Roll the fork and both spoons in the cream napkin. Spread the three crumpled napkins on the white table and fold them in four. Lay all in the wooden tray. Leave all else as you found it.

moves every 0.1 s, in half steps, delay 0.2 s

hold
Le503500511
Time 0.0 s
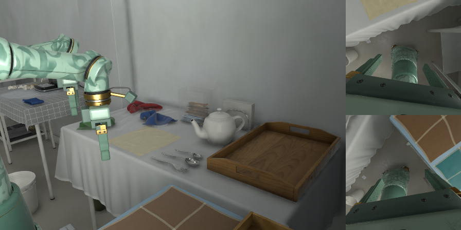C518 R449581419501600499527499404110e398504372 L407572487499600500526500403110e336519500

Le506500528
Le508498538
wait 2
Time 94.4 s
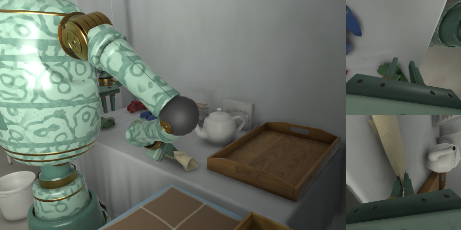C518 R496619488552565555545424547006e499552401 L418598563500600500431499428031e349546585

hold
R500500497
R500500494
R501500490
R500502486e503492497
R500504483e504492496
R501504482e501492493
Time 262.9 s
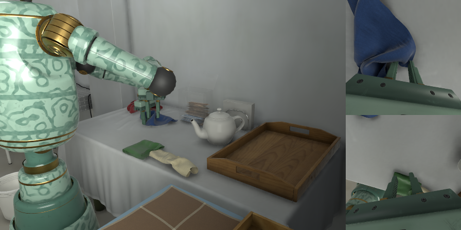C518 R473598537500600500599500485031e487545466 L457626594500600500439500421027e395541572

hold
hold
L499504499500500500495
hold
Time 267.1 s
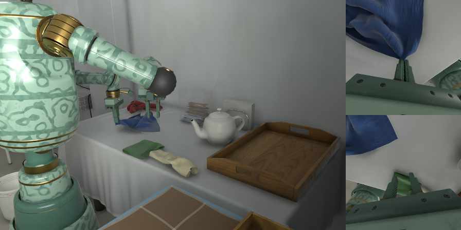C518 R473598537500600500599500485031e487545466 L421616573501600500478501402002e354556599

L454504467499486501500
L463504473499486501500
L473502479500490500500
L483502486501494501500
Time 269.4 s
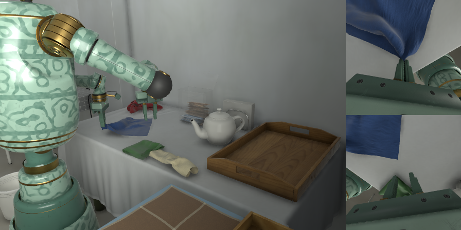C518 R468603544500600500594500534031e483549474 L408617563500600500493500400002e345559599

R489514514500466500500
R489512514500466500500
R490512513500470500500
R490512510503472500500
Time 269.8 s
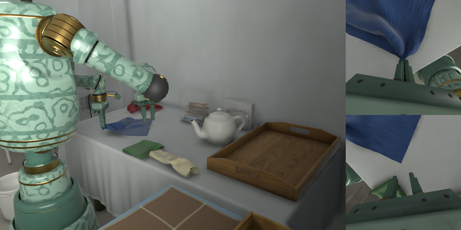C518 R466606548500600500582500558031e480552478 L408617563500600500493500400002e345559599

R493510507503474500500
R493510507500474500500
R493512510500474500500
R493512510500474500500
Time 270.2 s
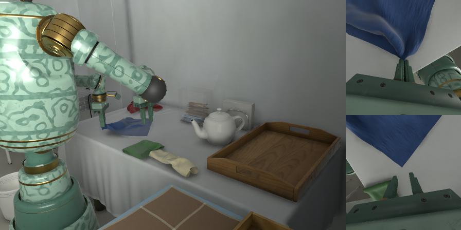C518 R464609550500600500567500574031e478554480 L408617563500600500493500400002e345559599

R493512507500474500500
R493512507501474499500
R493512507501474499500
R493512507500474500500
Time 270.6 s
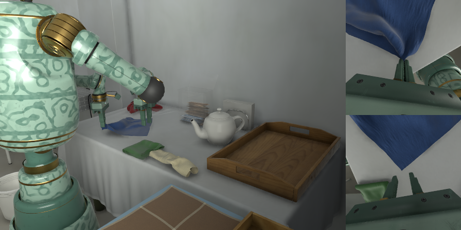C518 R463611552500600499551501586031e476555482 L408617563500600500493500400002e345559599

R494514506500474500500
R496514507500476500500
R494512506500478500500
R494510506500480500500
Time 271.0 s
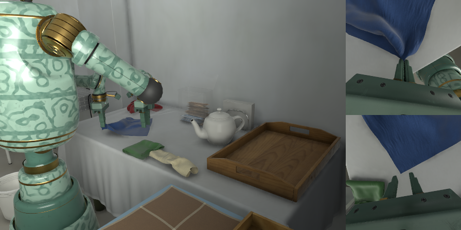C518 R462614554500600499533501594031e475556483 L408617563500600500493500400002e345559599

R494510506503480500500
R496510504503482500500
R497508503500486500500
R497504503500490500500
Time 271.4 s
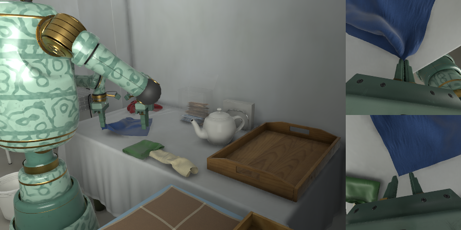C518 R461617555500600500518500598031e473557485 L408617563500600500493500400002e345559599

R497502503500492500500
R497502500
R499500499500498500500
hold
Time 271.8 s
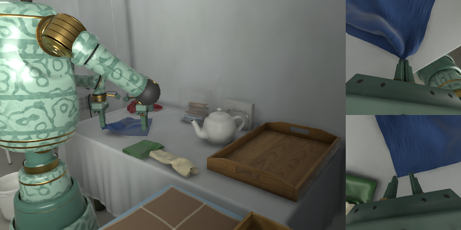C518 R460618556500600500509500600031e473558485 L408617563500600500493500400002e345559599

hold
R500506500
R503514500
R501520499
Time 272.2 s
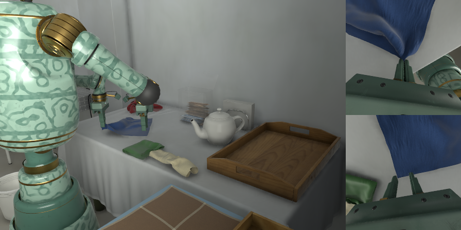C518 R460619556500600500508500600031e473558485 L408617563500600500493500400002e345559599

R500522500
R500520500
R500516500
R499512499
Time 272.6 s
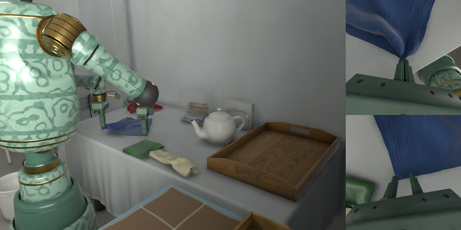C518 R461623556500600500508500600031e471559486 L408617563500600500493500400002e345559599

R499510499
hold
hold
hold
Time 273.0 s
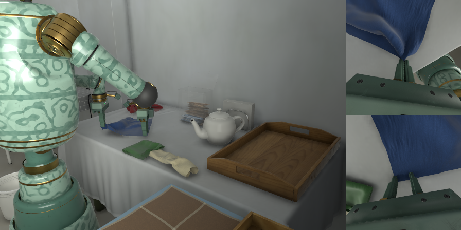C518 R461625556500600500508500600031e470560486 L408617563500600500493500400002e345559599

R500506500500500500495
hold
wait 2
R500506500500500500495
hold
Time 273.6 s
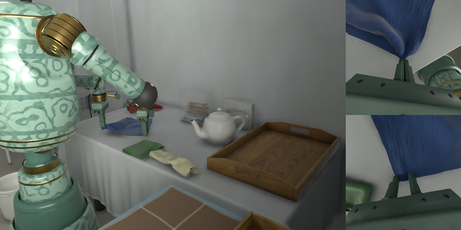C518 R461625556500600500508500600026e470560486 L408617563500600500493500400002e345559599

R500506500500500500496
hold
R500506500500500500495
hold
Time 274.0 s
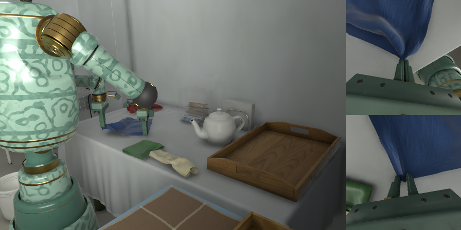C518 R461625556500600500508500600018e470560486 L408617563500600500493500400002e345559599

R500506500500500500497
hold
R501506501499500501497
hold
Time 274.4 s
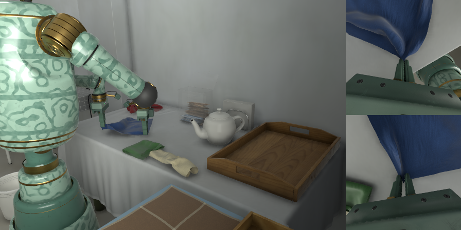C518 R461625557500600500508500600010e470560486 L408617563500600500493500400002e345559599

R500506500
hold
R500506500500500500495
hold
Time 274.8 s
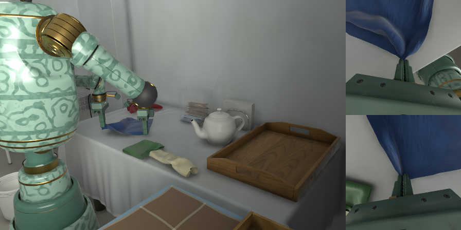C518 R461625557500600500508500600003e470560487 L408617563500600500493500400002e345559599

R500506500
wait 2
R501496499500504500500 L500498503500502500500
R503484500500506500500 L502494507500506500500
R506466500500508500500 L502490510500510500500
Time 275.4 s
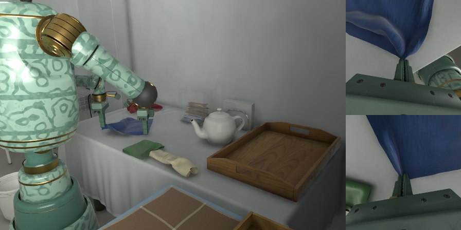C518 R461625557500600500508500600002e470560487 L408617563500600500493500400002e345559599

R506454500500510500500 L502488513500512500500
R507448501500514500500 L502484516500514500500
R507448501500516500500 L503482520500516500500
R507452501501516499500 L506478525501516499500
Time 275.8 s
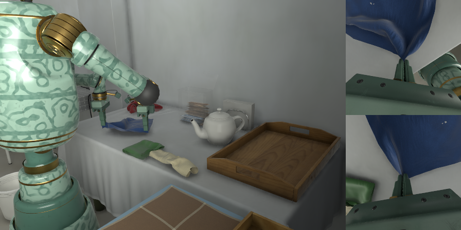C518 R462619557500600500514500599002e472558486 L408615565500600500487500401002e345557601

R507454504501516499500 L511472529503516497500
R507454507503518497500 L515462536504520496500
R509454508506520494500 L519454543507522496500
R509454508508522494500e510488498 L524448548508520494500
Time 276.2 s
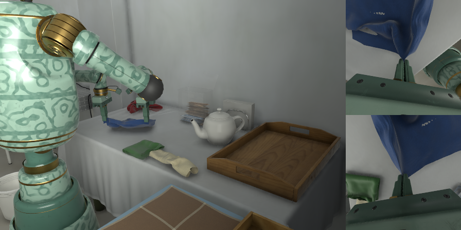C518 R463609558501600501525499597002e476553486 L409610571501600501475501403002e345554603

R509452508510522493500 L525446549510520493500
R509452508510520493500 L525444546510520493500
R509450511510520493500 L526444545511520494500e506476514
R512448511508520494500 L526444545511520494500
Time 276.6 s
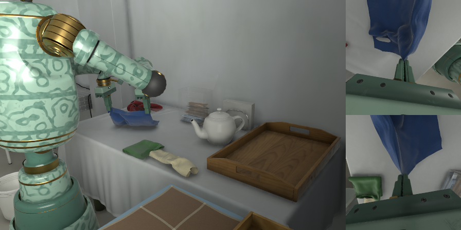C518 R465599559506600506540492591002e479550486 L414600581506600506460508409002e345548608

R512442511511518494500 L528440543511518494500
R512434514513518493500 L532434545513518493500
R512432517513518493500 L532430545514518491500
R513432518513518493500 L532430545515516493500
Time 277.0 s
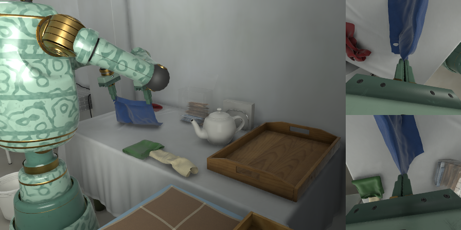C518 R468587562512598513552483584002e482545487 L420588590512599512448517416002e347541611

R513432518513516493500 L531432543515516493500
R512438517511514494500 L529438536514514494500
R509446514510512496500 L526446531511512494500
R506462508508508497500e503486506 L517462522507508496500
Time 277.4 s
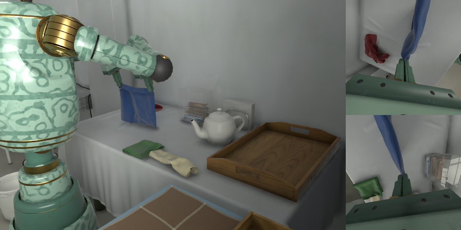C518 R470573566519596520561472574002e485537489 L427574600519596520439528426002e350534614

R504476507506506497500 L509474514506506497500
R502488504 L504486507
hold
hold
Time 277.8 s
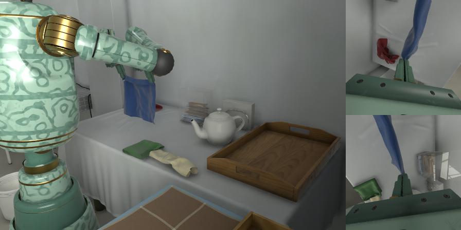C518 R472564568523594524565466568002e486533491 L431565605523594525435534432002e352530614

hold
hold
hold
hold
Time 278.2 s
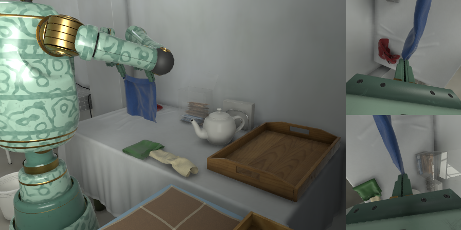C518 R472564568524594524565466568002e486532491 L432564606524594525435534432002e352529614

hold
hold
hold
hold
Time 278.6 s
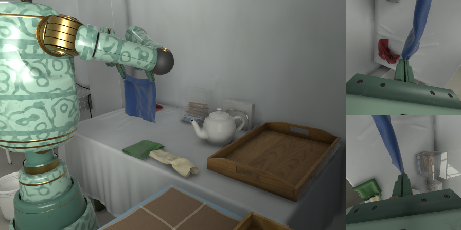C518 R472564568524594524565466568002e486532491 L432564606524594525435534432002e352529615

hold
hold
hold
hold
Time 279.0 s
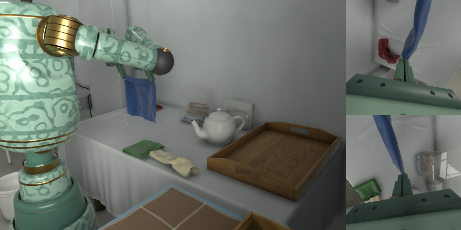C518 R472564568524594524565466568002e486532491 L432564606524594525435534432002e352529614

hold
hold
hold
hold
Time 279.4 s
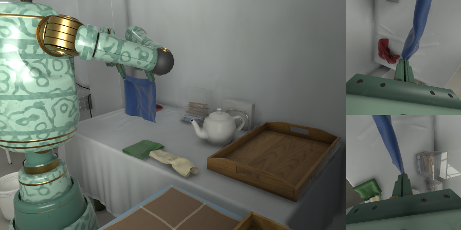C518 R472564568524594524565466568002e486532491 L432564606524594525435534432002e352529614

hold
hold
hold
hold
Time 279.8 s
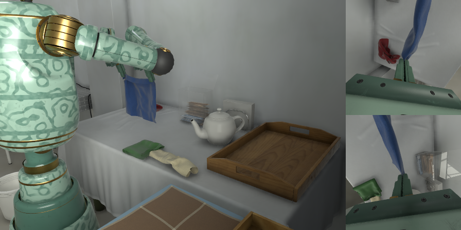C518 R472564568524594524565466568002e486532491 L432564606524594525435534432002e352529614

hold
hold
hold
hold
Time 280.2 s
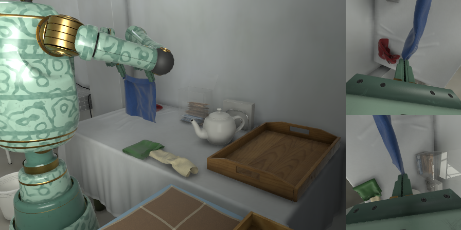C518 R472564568524594524565466568002e486532491 L432564606524594525435534432002e352529614

hold
R511500508503500500500 L509500511501500499500
R522502518504500498500 L519502521503500497500
R527504523504500496500 L523504525503500497500e511516491
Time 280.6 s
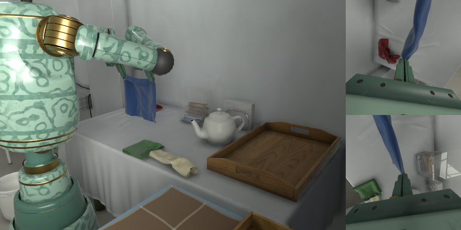C518 R472564568524594524565466568002e486532491 L432564606524594525435535432002e352529614

R523506522504500496500 L520508525504500496500
R510512510 L507512513
R497518497 L496516499
R488524486 L488522486
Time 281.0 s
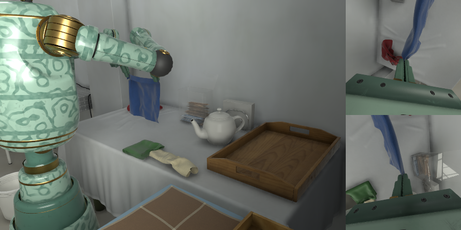C518 R477565573525593527564463567002e485534493 L436566611526593527436537433002e354532613

R484526482 L484530482
R480530478 L480530478
R475530474499500501500 L475530476497500503500
R470532468496500504500 L471532470496500504500
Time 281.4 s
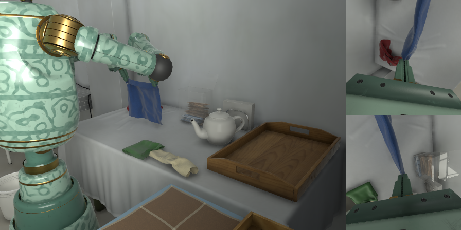C518 R475571570526593527564463567002e484537490 L434571608526593527436538433002e352535612

R467534465494500506500 L465536464494502506500
R464538463494500506500 L462538461494500506500
R461540460493500504500e494526480 L462538461494500506500
R462540461492500506500 L464540460494500506500
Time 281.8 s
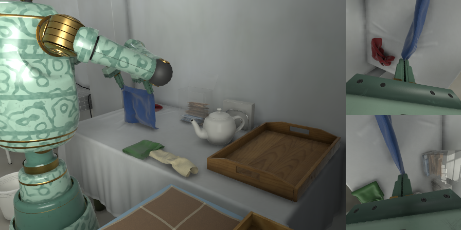C518 R468578564523594525565466568002e484541486 L427579602524594524435534432002e348539612

R464540460493500507500 L465542461493500507500
R462544458493500507500 L462546461493500507500
R461546460493500507500 L461546460493500507500
R461546460493500507500 L461546460493500507500
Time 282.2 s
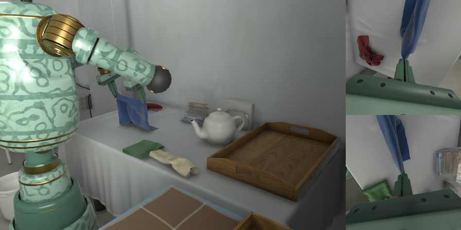C518 R460587555519596520566472569002e483546482 L420588593519596520434528430002e344543611

R462546461493500507500 L462548461493502507500
R464550460492500506500 L462552461492500509500
R462552461490500507500 L462554461490500507500e477532481
R462554461492500509500 L464552463490500507500
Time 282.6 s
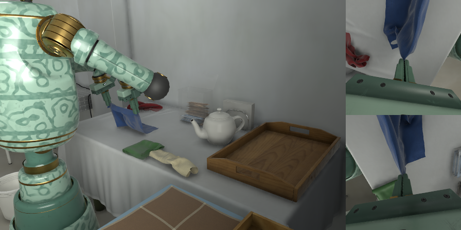C518 R452597547514598515568479571002e481551477 L411598585514598515432521430002e339548609

R464554463492500509500 L464554463492500509500
R467550465492500509500 L467552465493500507500
R471546470493500507500 L471546470493500507500
R475542474493500507500e481524482 L475542474493500507500
